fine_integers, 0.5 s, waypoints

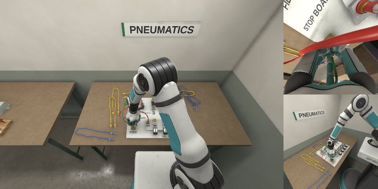R 433 255 83, -13 5 -99, -98 16 14, 8, tips 0 -7 141, 9 -2 145, 10 10 143, -11 10 144, -9 -2 145. Base. Camera 19 189 933, 64 0 -77, 0 -100 0
43337,25468,8328,19822,-23440,-1887,763,0,-663,14059,904,-179,14478,999,1017,14345,-1086,970,14385,-923,-235,14466,0,0,0

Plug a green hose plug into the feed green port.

43215,25522,6607,19839,-23422,-1910,3319,0,1745,11903,-3415,1096,9461,-1607,-2287,10038,1716,-2337,9977,3294,1037,9498,4,2,0
